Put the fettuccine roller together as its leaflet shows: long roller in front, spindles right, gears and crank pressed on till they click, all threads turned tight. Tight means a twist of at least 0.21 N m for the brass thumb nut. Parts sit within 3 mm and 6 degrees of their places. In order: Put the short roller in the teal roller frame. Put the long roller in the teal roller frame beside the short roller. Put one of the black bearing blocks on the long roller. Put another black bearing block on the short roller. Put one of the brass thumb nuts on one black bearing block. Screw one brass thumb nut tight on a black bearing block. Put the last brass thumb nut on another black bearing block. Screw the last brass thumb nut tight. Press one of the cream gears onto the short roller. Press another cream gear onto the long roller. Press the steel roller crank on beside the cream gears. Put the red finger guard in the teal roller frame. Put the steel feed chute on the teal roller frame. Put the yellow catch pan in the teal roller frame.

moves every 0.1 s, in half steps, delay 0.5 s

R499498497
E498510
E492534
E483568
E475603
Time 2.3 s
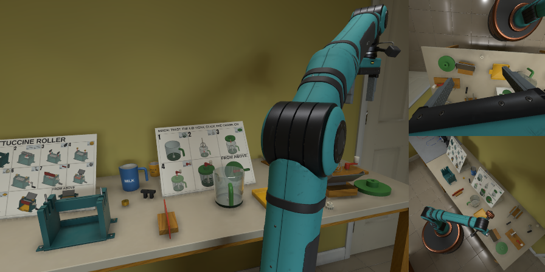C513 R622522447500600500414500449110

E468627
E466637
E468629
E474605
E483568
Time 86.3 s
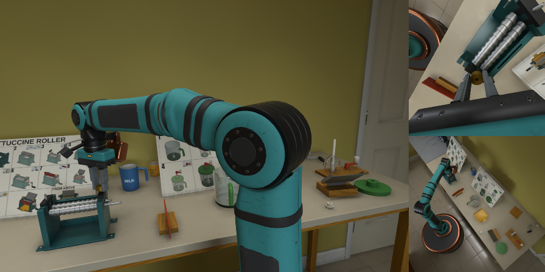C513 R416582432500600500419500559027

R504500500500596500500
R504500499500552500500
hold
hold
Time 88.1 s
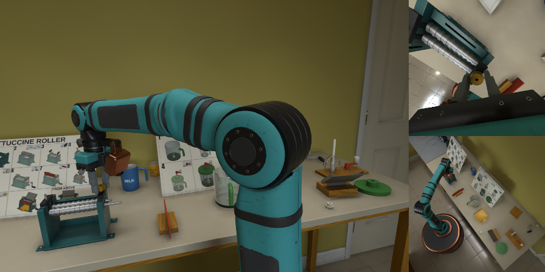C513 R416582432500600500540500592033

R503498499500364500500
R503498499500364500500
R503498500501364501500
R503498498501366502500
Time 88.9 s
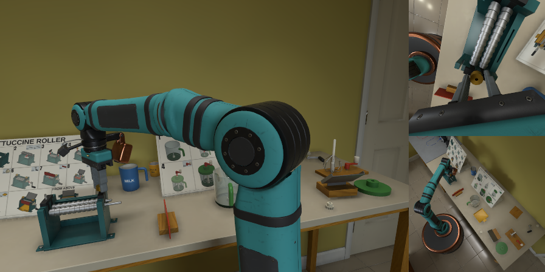C513 R416582432500600500419500559033

R503498499500364500500
R503498499500364500500
R501498499500364500500
R502498499498364501500
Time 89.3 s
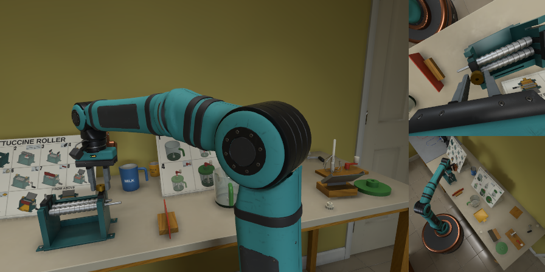C513 R416582432500600500403500476033

R502496499498366501500
R502496500500366500500
R502498500500366500500
R502498498500364500500
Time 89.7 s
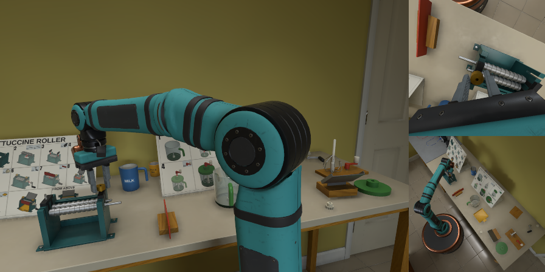C513 R416582432500600500441500419033

R503498499500364500500
R503498499500364500500
R503498500500364500500
R502498499500364500500
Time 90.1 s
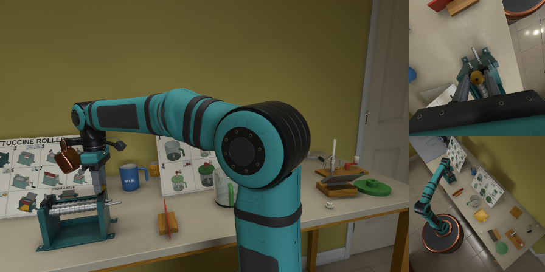C513 R416582432500600500524500403033

R502496499500366500500
R502496500500372500500
R502496500500408500500
hold
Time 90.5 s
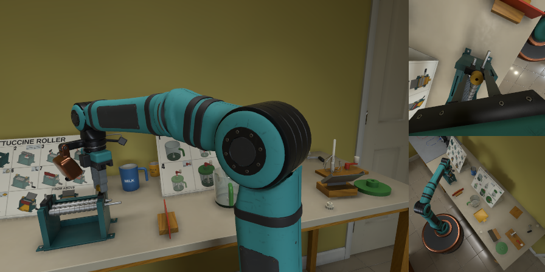C513 R416582432500600500586500449033

hold
hold
hold
R503498499500500500467
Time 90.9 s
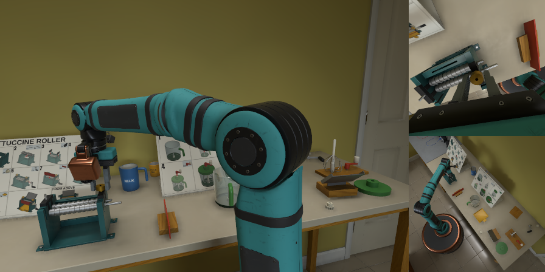C513 R416582432500600500597500523033

hold
hold
hold
R503498499500524500500
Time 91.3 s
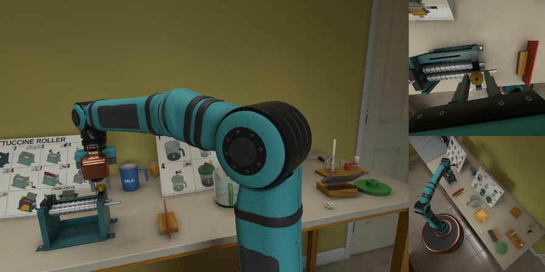C513 R416582432500600500594500535033

R503498499500566500500
R503498499500606500500
R502498499500626500500
R502498498500632500500
R502498498500634500500
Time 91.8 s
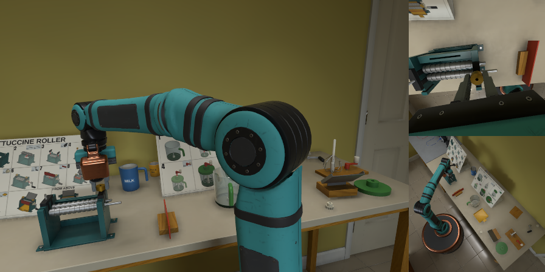C513 R416582432500600500594500535027

R502498499500636500500
R502498499500636500500
R502498499500636500500
R501498498500636500500
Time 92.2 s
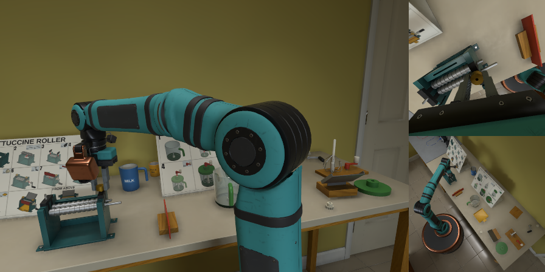C513 R416582432500600500599500488027

R503498499500636500500
R502498499499634502500
R502498500500634502500
R502498500500634500500
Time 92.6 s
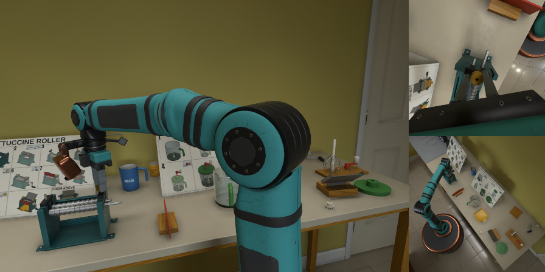C513 R416582432500600500562500422027

R502498499500636500500
R502498499500636500500
R502498499500636500500
R503498500500636500500
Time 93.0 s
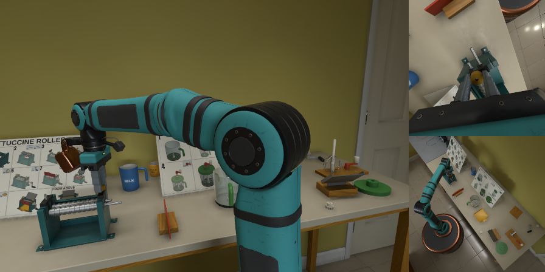C513 R416582432500600500479500402027

R503498499500636500500
R502498501500634500500
R502498500500634500500
R502498500500634500500
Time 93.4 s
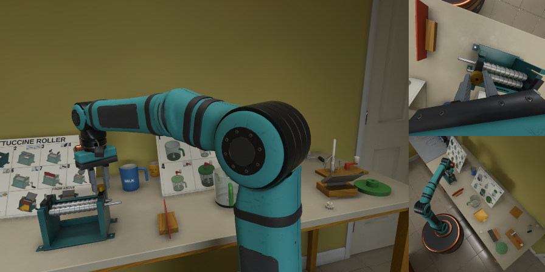C513 R416582432500600499416500446027

R502498499500636500500
R502498499500636500500
R502498499500636500500
R503498500500636500500
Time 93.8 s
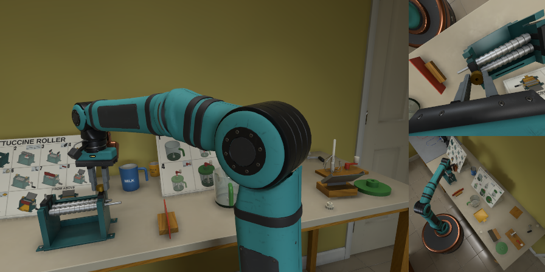C513 R416582432500600500401500511027

R503498499500636500500
R502498499500634500500
R502498500500612500500
R502498500500570500500
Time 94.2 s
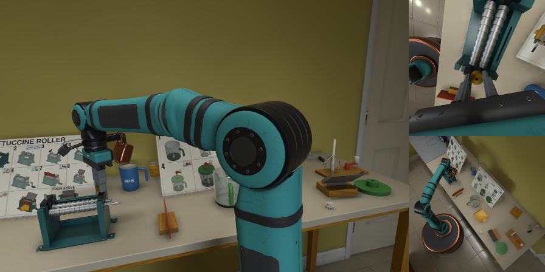C513 R416582432499600500437500578025

hold
hold
hold
hold
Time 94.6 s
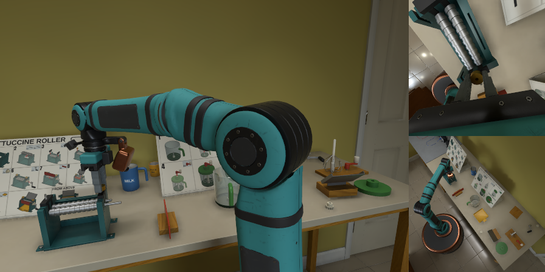C513 R416582432500600500511500599025

R502498499500500500510
R502498499500500500508
hold
hold
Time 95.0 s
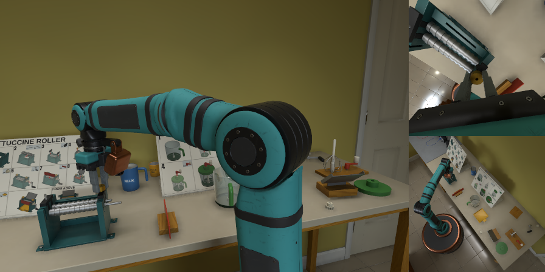C513 R416582432500600500540500591025

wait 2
R502498499500476500500
R502498499500434500500
R502498499500396500500
R502498499500372500500
R502498500500366500500
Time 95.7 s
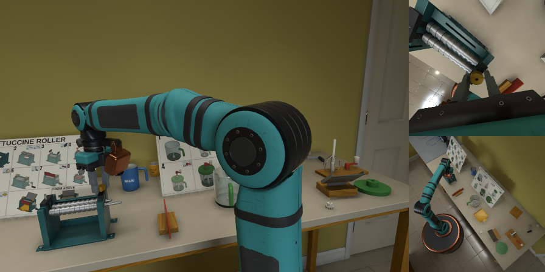C513 R416582432500600500541500591033

R502498498500364500500
R502498499500364500500
R504496497500364500500
R503496500500366500500
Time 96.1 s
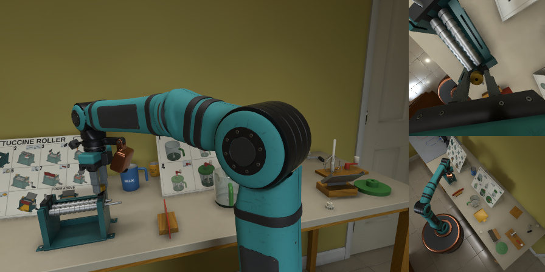C513 R416582432500600500494500600033

R502498499501366502500
R502498499501366502500
R501498497501364502500
R504496497500364500500
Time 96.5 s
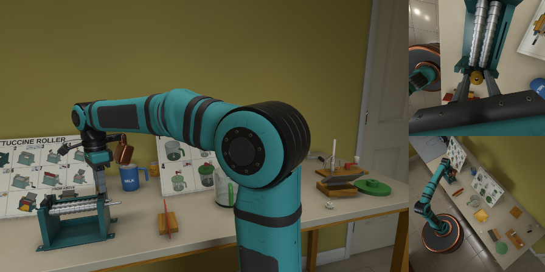C513 R416582432500600500425500566033

R502498498500364500500
R502498499500364500500
R503498499500364500500
R503498500500364500500
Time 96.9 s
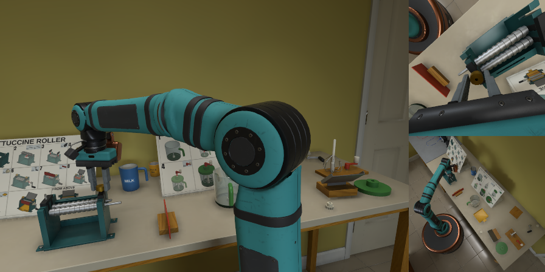C513 R416582432500600500400500504033

R503498500500366500500
R502498499498366501500
R502496499498366501500
R502496500500364500500
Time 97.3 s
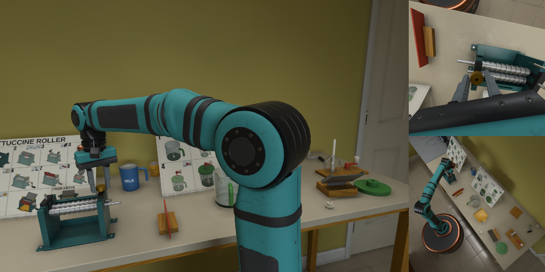C513 R416582432500600500427500432033

R502496500500364500500
R502498499500364500500
R503498499500364500500
R503498500500364500500
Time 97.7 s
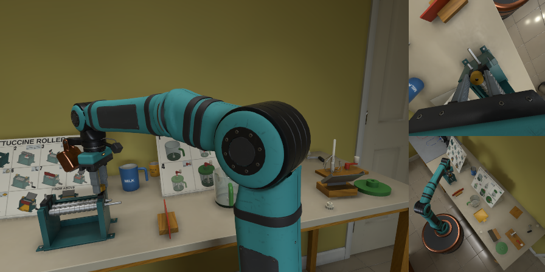C513 R416582432500600500496500400033

R501498499500366500500
R502498499500366500500
R502498499500366500500
R502498500500388500500
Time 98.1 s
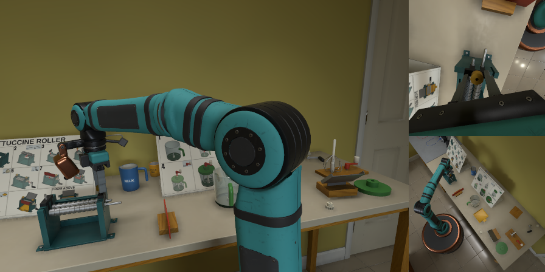C513 R416582432500600500568500427033

R502496498500430500500
hold
R503496499500492500500
R503498499
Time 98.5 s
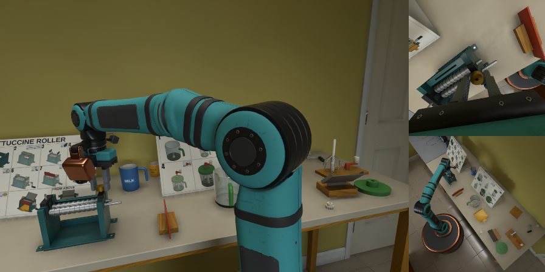C513 R416582432500600500600500506033

hold
R503498499500500500467
hold
hold
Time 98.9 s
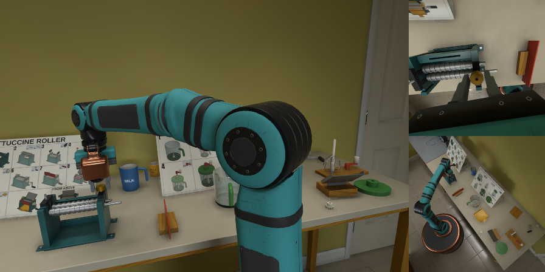C513 R416582432500600500593500536033

hold
R503498499500524500500
R503498499500566500500
R503498499500606500500
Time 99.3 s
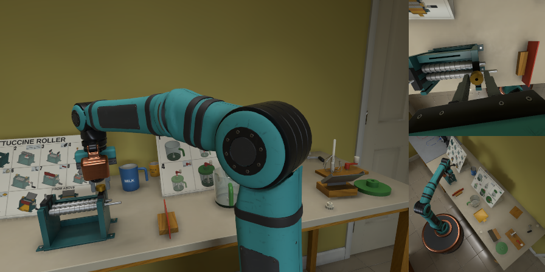C513 R416582432500600500593500536026

R502498499500628500500
R502498500500634500500
R502498500500634500500
R502498499500636500500
R502498499500636500500
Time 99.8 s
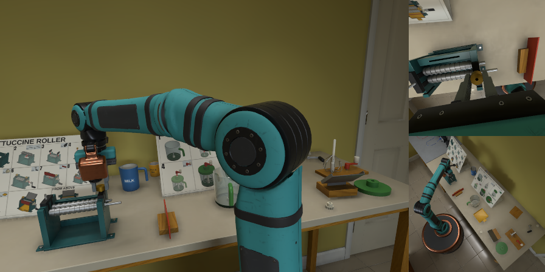C513 R416582432500600500599500517025

R503498500500636500500
R503498500500634500500
R503498499500634500500
R502498499500636500500
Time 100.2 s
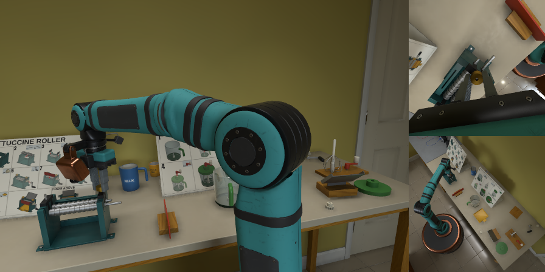C513 R416582432500600500588500452025

R502498498500636500500
R502498500500636500500
R502498499500636500500
R502498499500636500500
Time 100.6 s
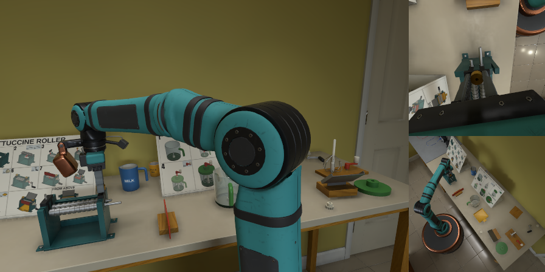C513 R416582432500600500519500402025

R503498500500636500500
R503498500500636500500
R503498499500636500500
R502498499500636500500
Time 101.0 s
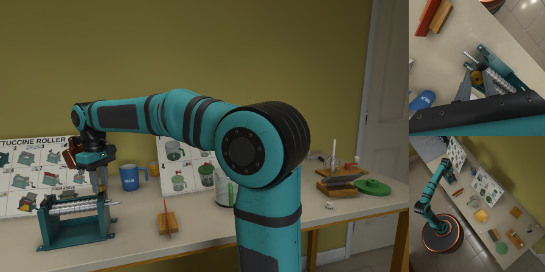C513 R416582432500600500444500417025

R502498500500634500500
R502498500500634500500
R502498499500634500500
R502498499500636500500
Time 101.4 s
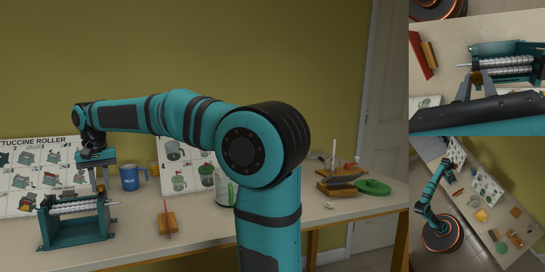C513 R416582432500600500404500472025

R502498499500636500500
R503498500500636500500
R503498499500636500500
R502498499500636500500
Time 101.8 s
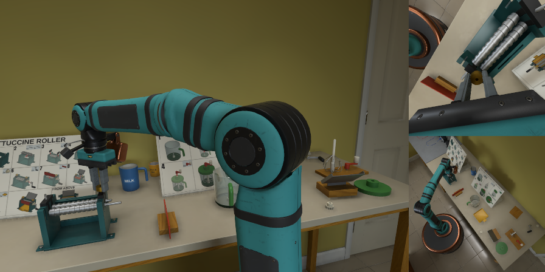C513 R416582432500600500412500548025

R502498500500612500500
R502498500500570500500
hold
hold
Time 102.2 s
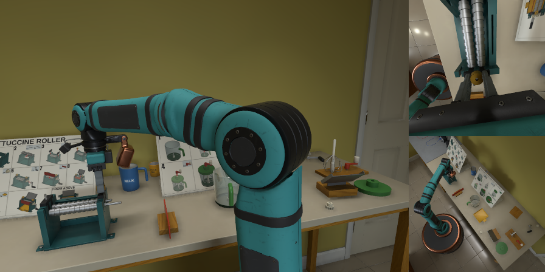C513 R416582432500600500481500598025

hold
hold
R502498499500500500510
R502498499500500500508
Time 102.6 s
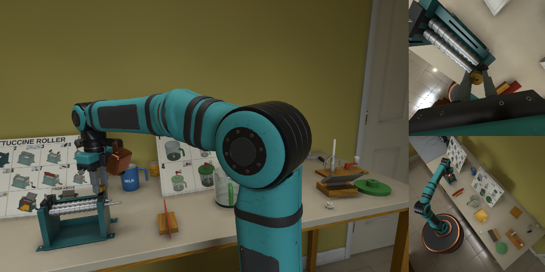C513 R416582432500600500537500593025

hold
hold
hold
hold
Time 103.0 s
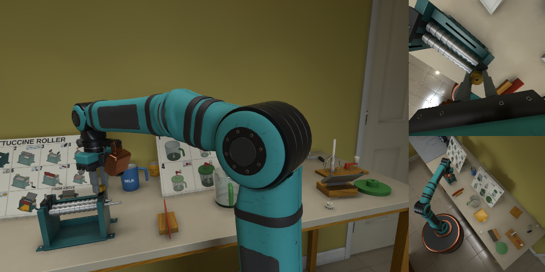C513 R416582432500600500541500591029

R502498499500476500500
R502498499500436500500
R502498499500396500500
R504498499500372500500
R504498499500366500500
R502498498500364500500
R502498499502364501500
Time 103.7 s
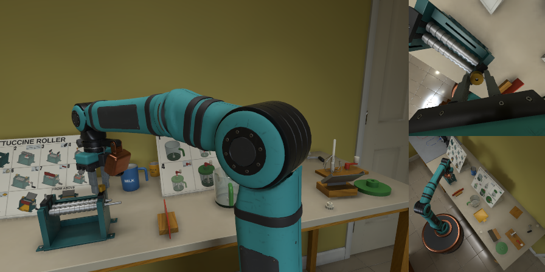C513 R416582432500600500535500594033

R501498498502364501500
R501496498502364501500
R501496499500366500500
R502496499500366500500
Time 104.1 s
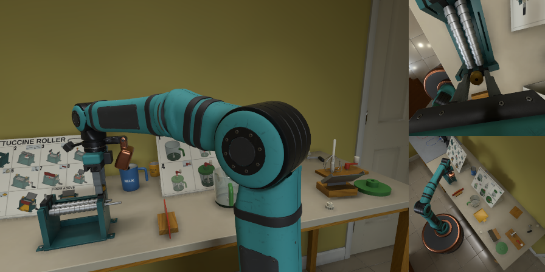C513 R416582432500600500475500597033

R504498499500366500500
R504498499500364500500
R502498498500364500500
R502498499500364502500
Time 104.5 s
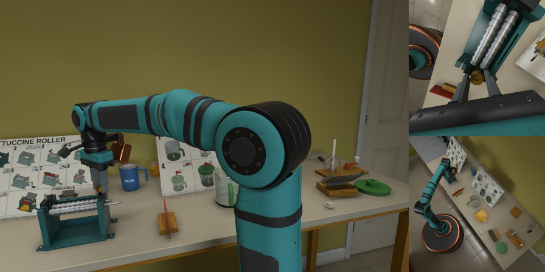C513 R416582432500600500414500551033

R501498498499364502500
R503498500499364502500
R503498500500364500500
R502498499500366500500
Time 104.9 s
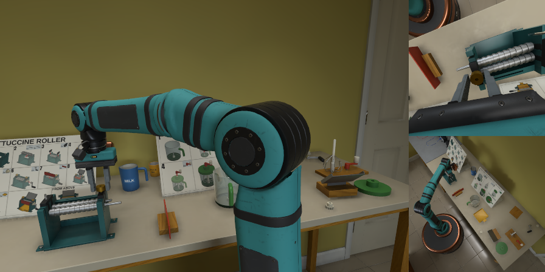C513 R416582432500600500406500466033

R502496499500366500500
R502496500500366500500
R502496500500364500500
R502498499500364500500
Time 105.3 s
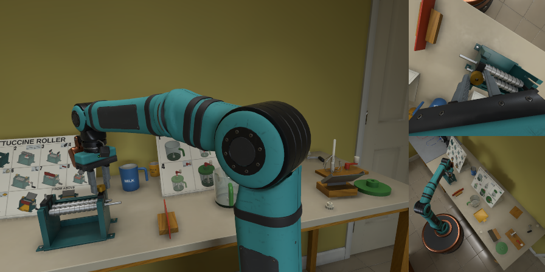C513 R416582432500600500450500414033

R503498499500364500500
R503498500500364500500
R501498499500364500500
R502498499500364500500
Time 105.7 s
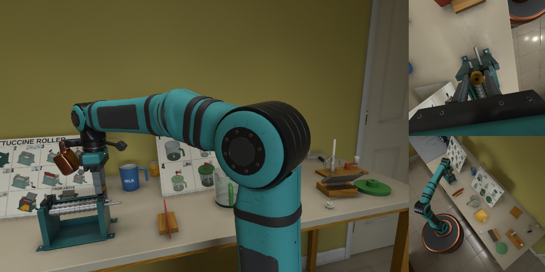C513 R416582432500600500534500406033

R501498497500366500500
R502498500500388500500
R502496498500430500500
hold
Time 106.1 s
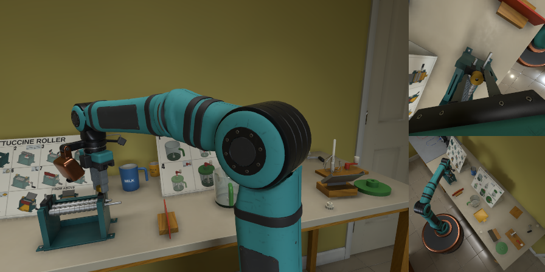C513 R416582432500600500586500449033

R503496499
R503498499
R503498499500500500467
hold
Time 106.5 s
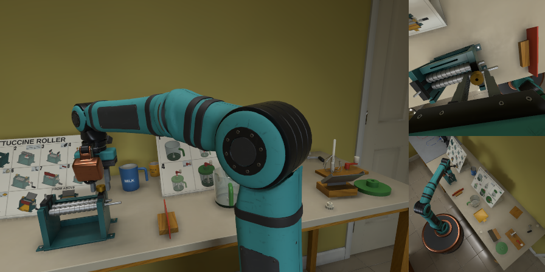C513 R416582432500600500597500523033

R503498499
hold
R503498499500508500500
R503498499500544500500
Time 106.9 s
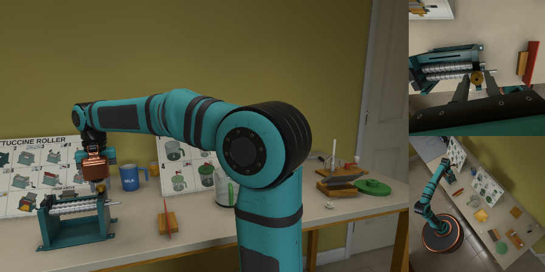C513 R416582432500600500593500536031

R503498499500586500500
R503498499500620500500
R502498498500632500500
R502498500500636500500
R502498500500636500500
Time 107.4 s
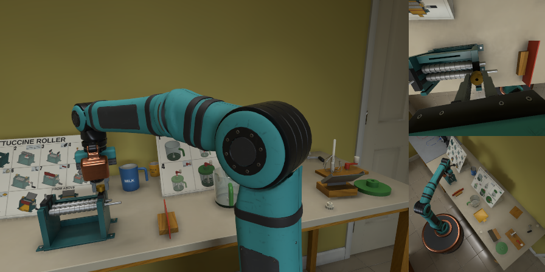C513 R416582432500600500595500531025

R502498499500636500500
R502498499500634500500
R503498500500634500500
R503498499500636500500
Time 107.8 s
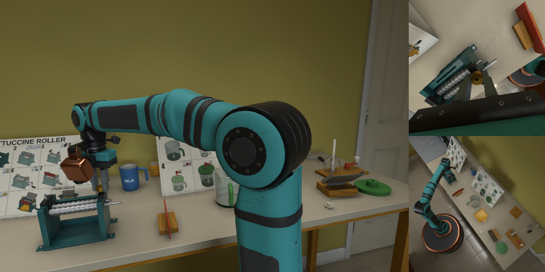C513 R416582432500600500595500470025

R503498499500636500500
R502498498500636500500
R502498500500636502500
R502498500500636502500
